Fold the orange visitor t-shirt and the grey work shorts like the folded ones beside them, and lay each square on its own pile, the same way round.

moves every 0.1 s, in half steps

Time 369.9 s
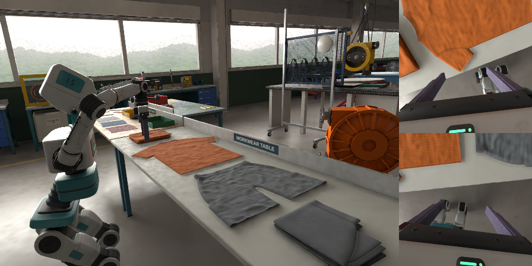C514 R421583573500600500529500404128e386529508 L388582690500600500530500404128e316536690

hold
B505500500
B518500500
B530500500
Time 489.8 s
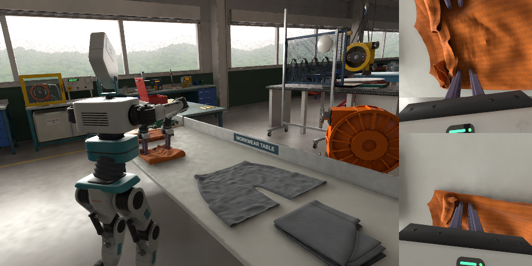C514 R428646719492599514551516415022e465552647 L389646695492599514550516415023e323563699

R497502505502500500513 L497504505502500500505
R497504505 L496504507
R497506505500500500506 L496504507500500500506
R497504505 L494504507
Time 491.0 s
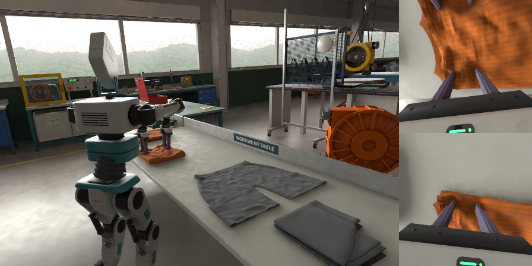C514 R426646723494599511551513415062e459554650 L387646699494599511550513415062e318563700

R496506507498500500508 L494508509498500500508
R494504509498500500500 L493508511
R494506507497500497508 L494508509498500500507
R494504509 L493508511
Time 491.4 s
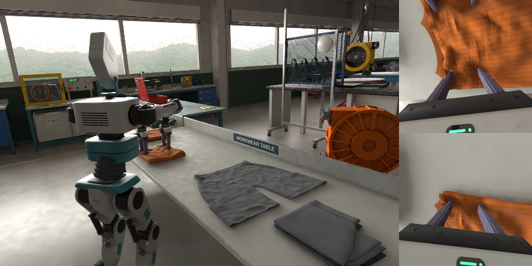C514 R425646724495600509551510414078e455555652 L386646701496599509550510414077e316563700

R496506507498500500507 L494508509498498500508
R496506509498500500500 L491508510
R494506509498500500508 L494508509498500501507
R494506509498500500500 L493508511
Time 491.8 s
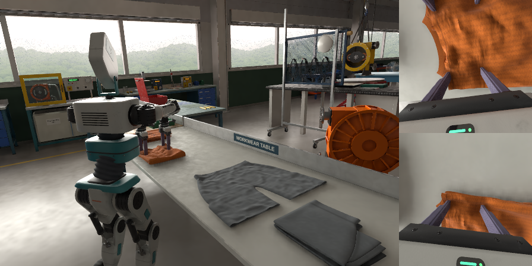C514 R424646726496600507551508414093e451556654 L385646703496600506551507414092e314563700

R496506507498500500507 L494508509500500500507
R496504509 L492506508500500500500
R496506507500500500506 L494508507500500500507
R496506509500500500500 L494508509
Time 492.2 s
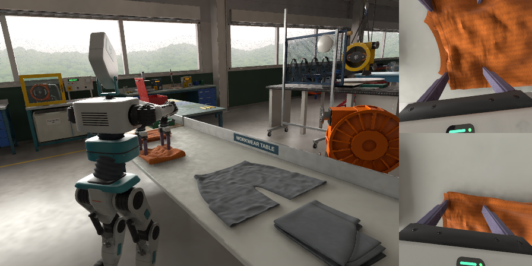C514 R423646727497600505551506414105e447558655 L384647704498600505551506414106e312564700

R496506507500500498506 L494508509500500502506
R494506507 L494508509
R496506507500500500506 L494508507501500502505
R496504507 L494508509
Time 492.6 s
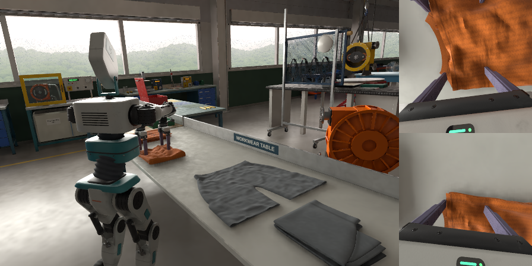C514 R423646729498600504551505414117e444559656 L383647705498600504551505414118e312564700

R496506507500500500505 L494508509502500500505
R496506507500500500500 L494508509
R496506507500500500503 L494508507501500502503
R496506507 L494508509
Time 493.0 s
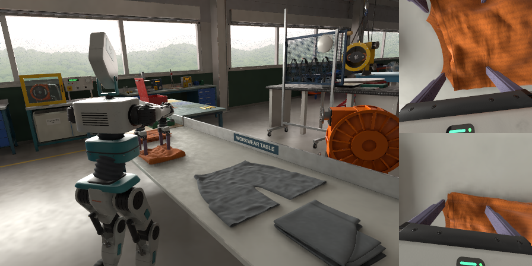C514 R422647730498600504551504414126e440560657 L383647706498600503551504414126e310564700

hold
R497506503
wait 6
R497500503 L495502505501498502500
R497492503500498502500 L495496505
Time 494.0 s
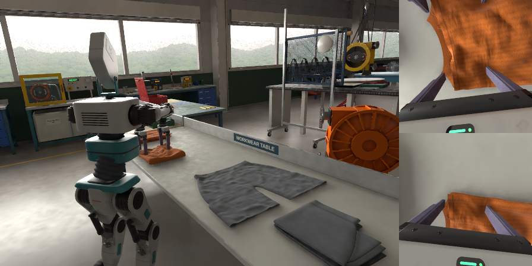C514 R422646730499600503551504414126e439561657 L383647707498600503551503414126e310564700

R499480504 L497482503
R500468502500500500500 L500466500500500500500
R502456499498500500500 L500454500498500500500
R500450498496500499497 L500452500498502500497
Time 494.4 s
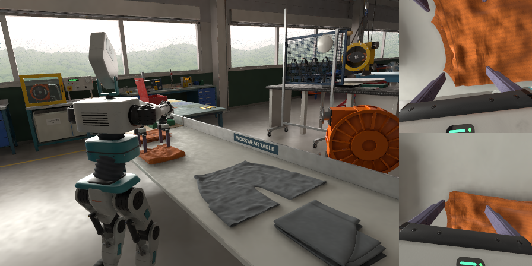C514 R422640730498600502551503414125e440557657 L382640707498600502551503414126e309561700

R503460497496508499500 L500460498498508500500
R503472497498518500500 L500472500498516500492
R501480494498526500495 L500480502498526500500
R500480492498532500489 L501482504498532500494
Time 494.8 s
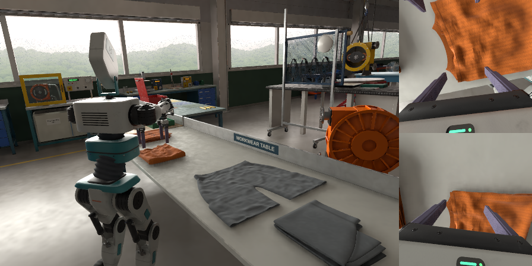C514 R422633729499600500541501409118e440553657 L382633707499600501541501409118e308558700

R500482490500534500500 L503482507500534500500
R500484490500534500494 L502482509500534502494
R497484487500536500500 L502484511500536502500e504484501
R495486485500536500495 L501484513500536500495
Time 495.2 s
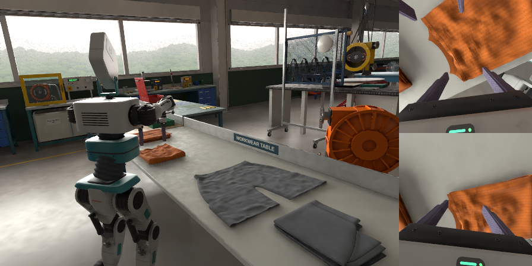C514 R422629727499600501515501401105e444549656 L383629709499600501515501401106e309556700

R495486485500534500500 L503486515500534500500
R495486485500534502494 L502486517500534500494
R492488484500536502500 L502488519500536500500
R492490482498536500495 L503490521500536500494
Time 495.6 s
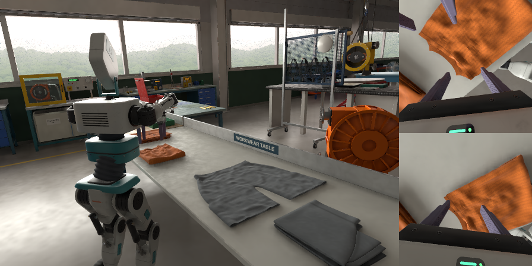C514 R421626723499600501488501401094e449545654 L383626713499600501488501401095e309554700

R490490479498536500500 L503490523500536500500
R489490477500534500494e514474491 L502490525500534502495
R487492474500534500500e515472489 L504492528500534502500
R487492474500536502494 L505492530500536500494
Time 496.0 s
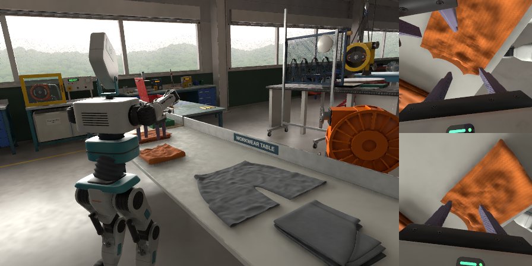C514 R418624718500600501462501407083e451540652 L384624718498600500462500407084e312553700

R486494474498536501500 L505494532500536500500
R486494472498536500494 L504494534500534500494
R484496470500536500500 L504494536502534500500
R484494470500534500495 L505496538502536500495
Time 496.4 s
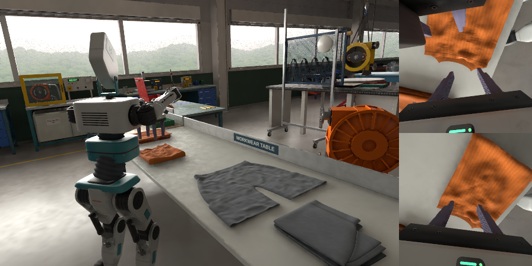C514 R415622712500600501438500421071e454536650 L384623725499600501439500421072e314553700

R483496467500534502500 L507496541500536500500
R481498467500534502495 L505498540500534500495
R483498467498532500500 L505498538500532500500
R484498472498530500497 L506498536500530500497
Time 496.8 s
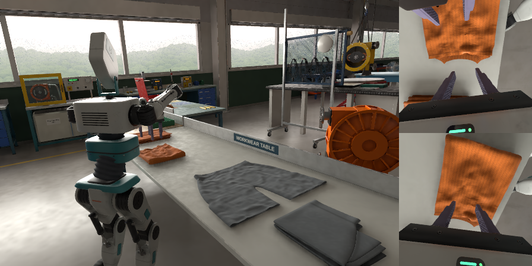C514 R411622705499600501421500439061e456532648 L386622734498600500421499439062e320553700

R486500474500526500500 L505498532500526498500
R487500476500520500500 L504500528502520499500
R488498481500516502500e497484495 L503500523502516500500
R491500486498514501500e497488497 L504500519502514500497
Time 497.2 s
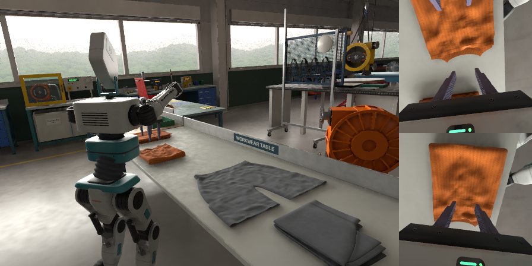C514 R408622700499600501412500453058e456528647 L386622740499600501412499453059e324554699

R496500491500510500500 L503500515500510500500
R496500493500506500497 L502500509500506500500
hold
hold
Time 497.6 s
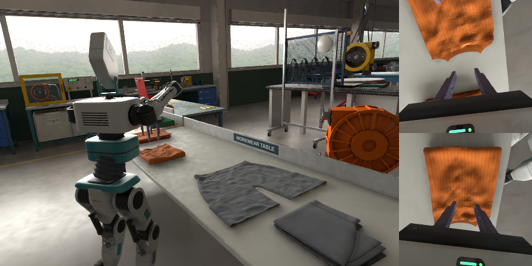C514 R408621698499600501409500458055e456527646 L387622742499600501409499458056e326554699

L500500502
hold
hold
hold
B500500499
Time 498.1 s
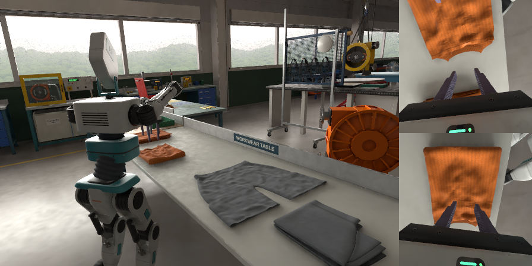C514 R408621698499600500409499458055e456527646 L387622743499600501409499458056e326554699

B500500496
B499500491
B499500485
B499500480
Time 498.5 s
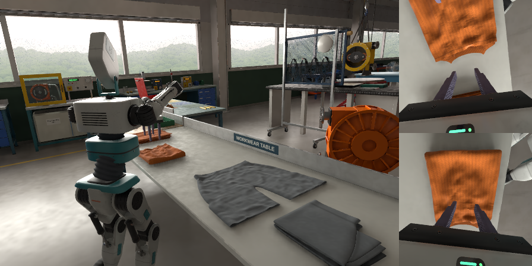C514 R411621696499600501408499461055e457527644 L392622741499600501408499461056e329554700

B499500476
R502502499 B499500472
L502500499 B498500467
B498500462
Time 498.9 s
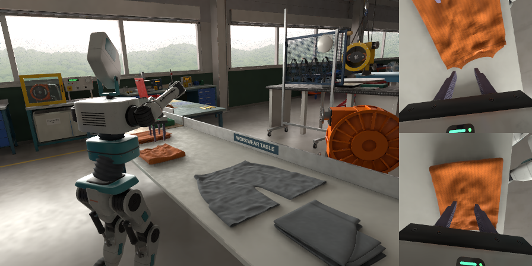C514 R421622691499600501405499470055e462527635 L406622737499600501405499470056e338554702

B498500458
B498500454
B497500450
B497500446
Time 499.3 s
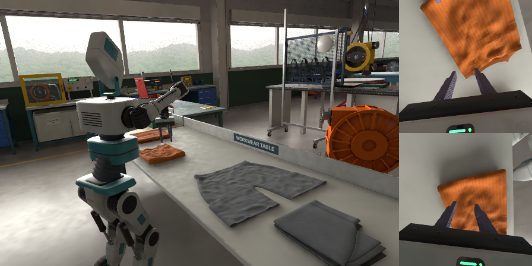C514 R434622680499600501401499484055e466527620 L426622728499600501401499484056e354554703

B497500442
B497500438
B496501435
B496501432
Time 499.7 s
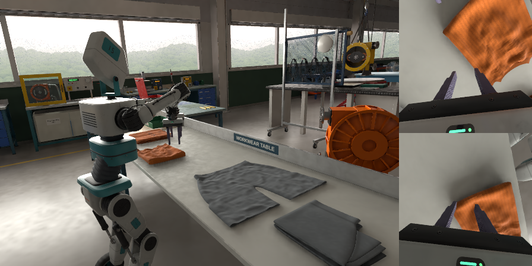C514 R450622664499600501400499503055e470527599 L451622712499600501400499503056e374554701

R500498498 L500498498 B496500429
B496500427
L502500499 B496500424
B496500422
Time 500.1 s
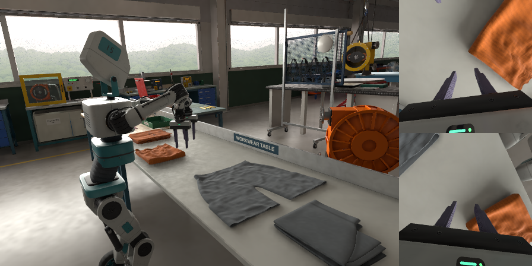C514 R464621640500600501403499526055e468527573 L476622687499600501403499526056e398554694

B496500420
B496501418
B496501417
B495500416
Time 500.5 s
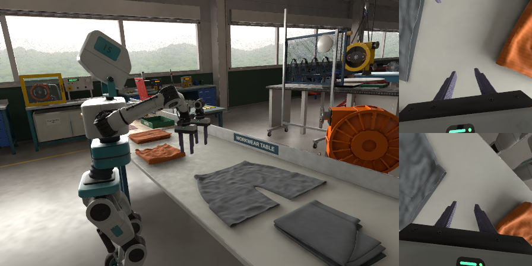C514 R472621612500600501413499549055e460527546 L496622655500600501413499549056e422554681

B495500415
B495500414
B496501414
B496501414
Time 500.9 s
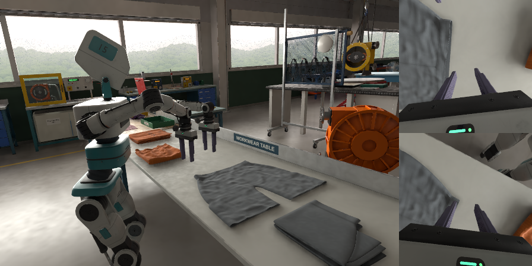C514 R473621581500600501429499570055e444527520 L507622616500600502429499570056e443554660

B496500415
B495500415
B495500416
B496500417
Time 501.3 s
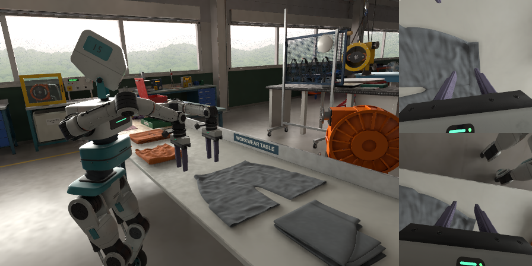C514 R466621551500600501449499586055e422527500 L508622576501600501449499586056e457554635

B496501419
B496501420
B496500422
B496500424
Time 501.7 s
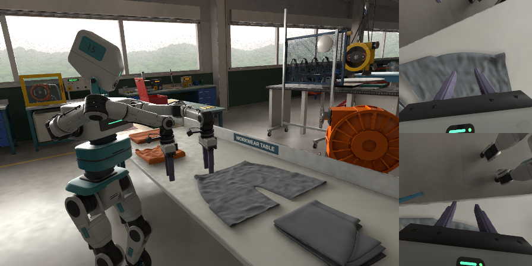C514 R453621526501600501472499596055e397527487 L499622540501600501472499596056e465554609

B496500426
B496500429
B496500432
B496500436
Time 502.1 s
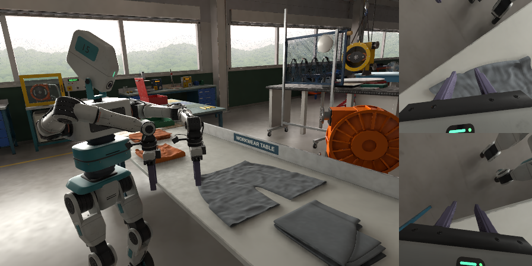C514 R436622507501600501493499600055e373527480 L485622510501600501493499600056e466554585

B497500439
B497501442
R502500500 L502500500 B497501446
B497500450
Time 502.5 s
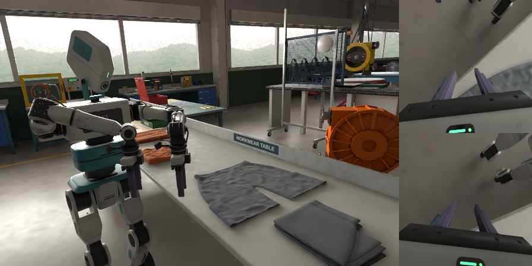C514 R420621494501600501510499599055e353527479 L469622490501600501510499599056e463554566

B498500454
L500500500 B498500458
B498500462
B498500467
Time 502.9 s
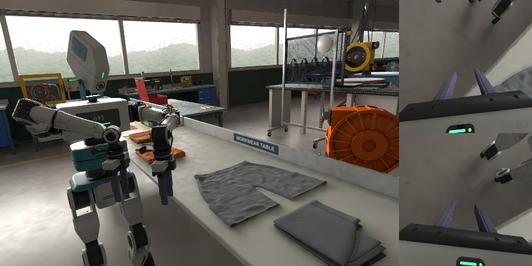C514 R407621487501600500523499597055e338527481 L455622476501600501522499597056e458554552

B499500472
B499500476
R502502500 L502500500 B499500481
B499500486
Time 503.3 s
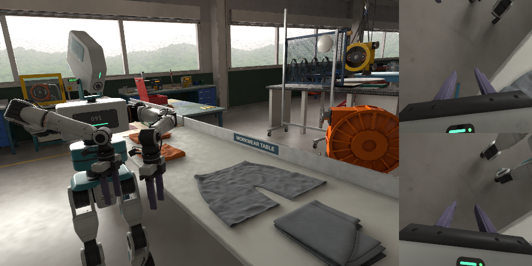C514 R400622484501600500529499596055e330527482 L447622470502600500529499596056e455554545

R501500502 L501500502 B500500491
B500500495
B497500499
B492500501
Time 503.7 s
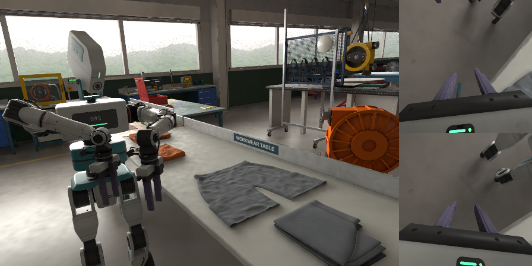C514 R399622484501600500530499595055e328527483 L445622469501600500530499595056e455554544

B485500500
B477500500
B470500500
B464500500
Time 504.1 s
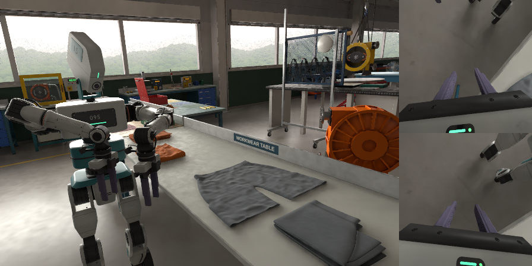C514 R394622494501600500530499595055e324527491 L440622479501600500530499595056e450554552

B458500500
B452500500
B447500500
B442500501
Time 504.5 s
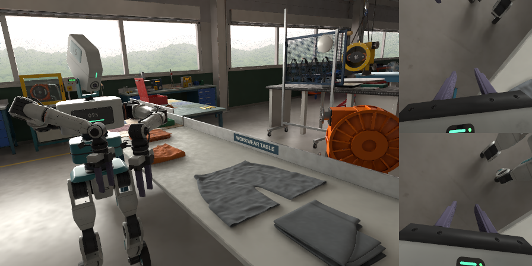C514 R384622513501600500530499595055e314527510 L430622499501600500530499595056e441554570

B438500501
B435500500
B433500500
B431500500
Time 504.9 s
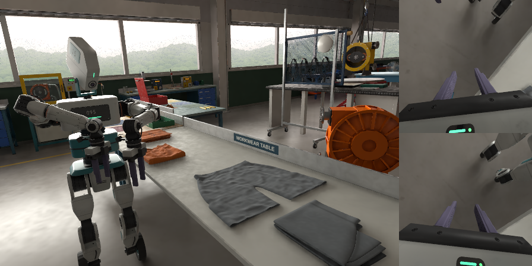C514 R371622539501600500530499595055e302527535 L417622525501600500530499595056e428554595

B429500501
B428500501
B429500500
B430500500
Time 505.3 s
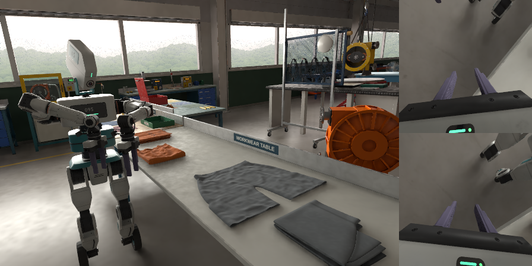C514 R356622567501600500530499595055e287527563 L403622553501600500530499595056e414554624

R500500498 B432500500
B434500501
B437500501
B441500500
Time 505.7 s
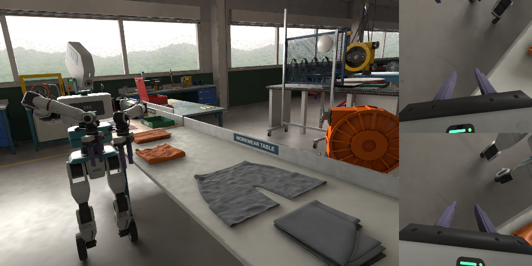C514 R343621593501600500530500595055e274527589 L390622578501600500530499595056e400554650

B446500500
B451500500
B456500500
B462500500
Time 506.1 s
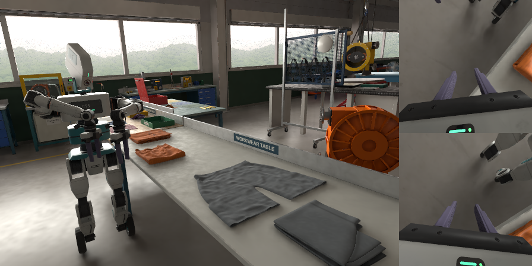C514 R334621611501600500530500595055e264527608 L380621597501600500530499595056e390554669

B468500501
B475500500
B482500500
B489500500
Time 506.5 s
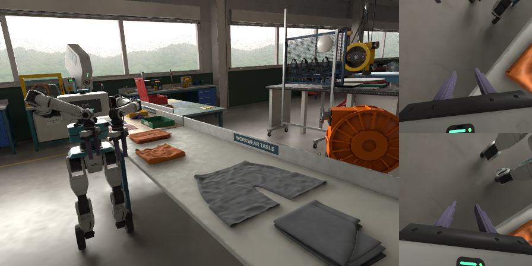C514 R329621620501600500530500595055e258527619 L376621606502600500530499596056e385554680

hold
hold
B499500500
B497500500
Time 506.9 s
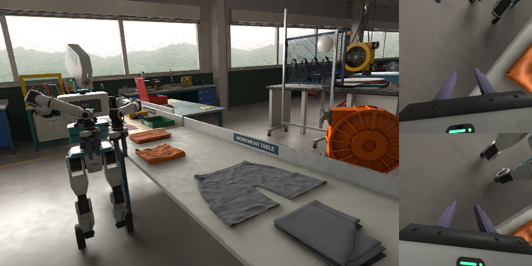C514 R329622621501600500530499595055e258527620 L376622606501600500530499596056e384554681

B496500500
B496500500
B495500500
B494500500
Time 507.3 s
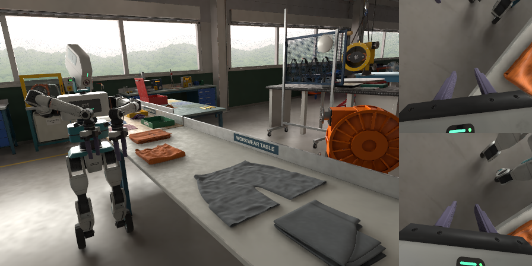C514 R328622622501600500530499595055e257527621 L375622608501600500530499596056e383554682

B493500500
B492500500
B492500500
B492500500
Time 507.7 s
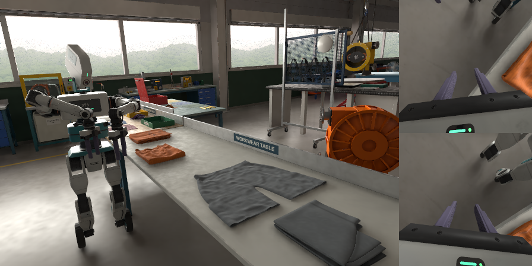C514 R326622625501600500530499595055e256527624 L373622611501600500530499596056e382554685

B491500500
B490500500
B490500500
B490500500
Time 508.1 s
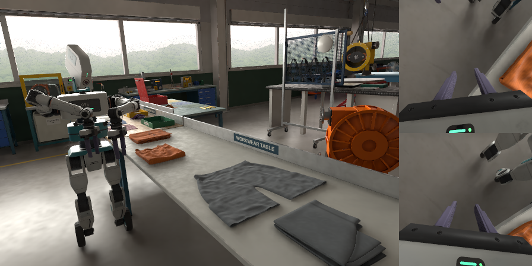C514 R324621629501600500530499595055e254527628 L371622615501600500530499596056e380554689

B490500500
B489500500
B489500500
B489500500
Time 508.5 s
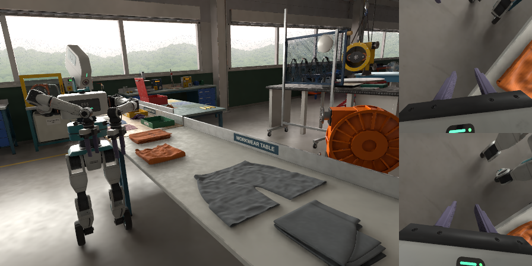C514 R322621634501600500530499595055e252527632 L369622619501600500530499596056e378554693

B490500500
B490500500
B490500500
B490500501
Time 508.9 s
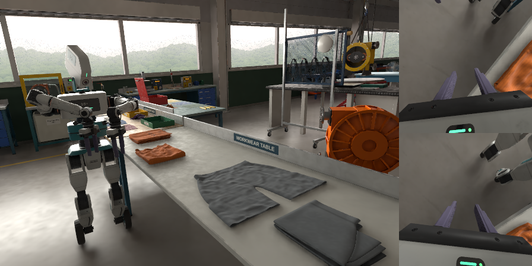C514 R320622637501600500530499595055e249527636 L367622623501600500530499596056e376554697

B491500501
B491500500
B492500499
B492500500
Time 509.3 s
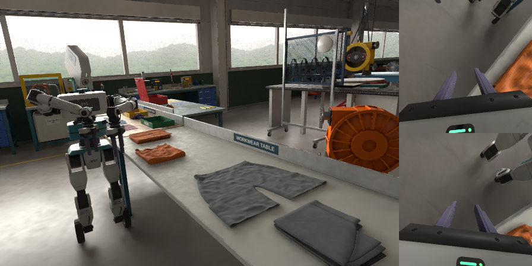C514 R318621641501600500530499595055e248527639 L365622627501600500530499596056e374554701

B493500500
B494500500
B495500500
B495500500
